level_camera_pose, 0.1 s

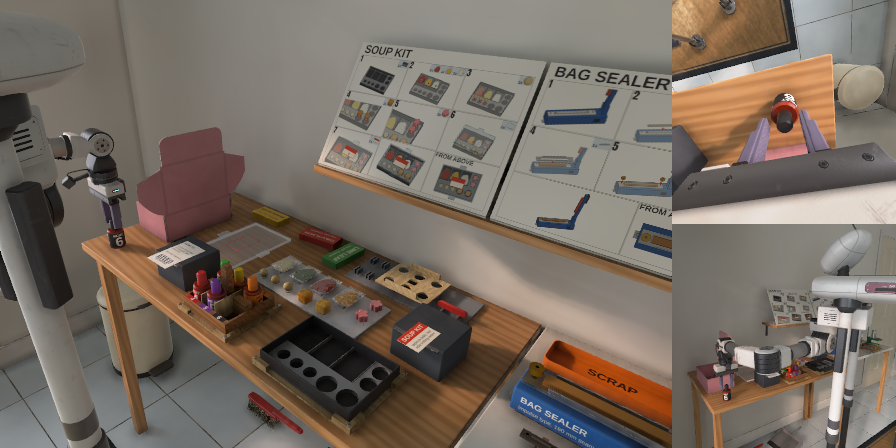R -599 582 1159, 1 100 0, -76 1 66, 42. Base. Camera 660, 1 44 90, 100 -3 0
R350645540501600500424501566042 B500500500

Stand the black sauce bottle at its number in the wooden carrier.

R350647540501600500424501566042
